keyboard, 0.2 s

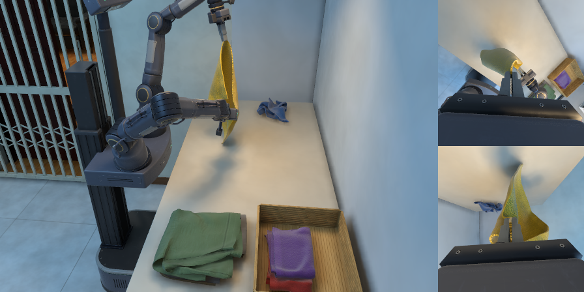R 31 762 1510, 17 55 82, -98 0 20, 3. L 17 442 1651, 23 96 -15, 53 -25 -81, 2. Base. Camera 973, -1 52 85, 100 1 0

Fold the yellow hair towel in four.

R> a7 r11 s16 k3 j1 x3 L> a3 f9 i2 e7 l2
